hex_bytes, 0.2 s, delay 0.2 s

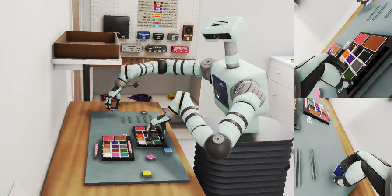R -148 567 1548, 0 100 0, -73 0 -68, 27, tips 13 18 105, 18 58 105, 3 57 105. L 70 587 1256, -1 100 -1, 100 1 7, 31, tips 13 -16 105, 17 -59 106, 3 -60 105. Base. Camera 626, 2 31 95, 100 -5 0

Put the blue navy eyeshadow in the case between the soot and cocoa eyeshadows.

AAB7EB8028047FA976D908008008008008008008008008007F07FC78A7FC7FE78F6838008127FA8007E77FA8007EA800800800800
